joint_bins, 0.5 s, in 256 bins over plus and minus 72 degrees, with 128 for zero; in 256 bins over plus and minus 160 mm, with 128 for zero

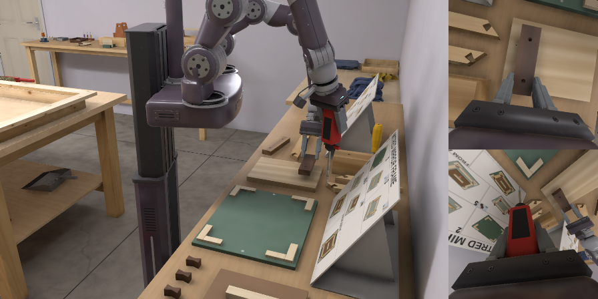R joints 9 23 4 131 -108 -19 60, 427 -176 277, 31 26 -92, -67 74 -1, 46. L joints 0 46 45 77 57 32 21, 401 89 64, -11 -44 -89, -97 26 -1, 39. Torso joints 886. Base. Camera 229 -1268 659, -10 91 -39, 99 10 0

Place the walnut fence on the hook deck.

97 138 122 118 106 120 137 98 128 128 128 128 128 128 128 1 128 128 128 128
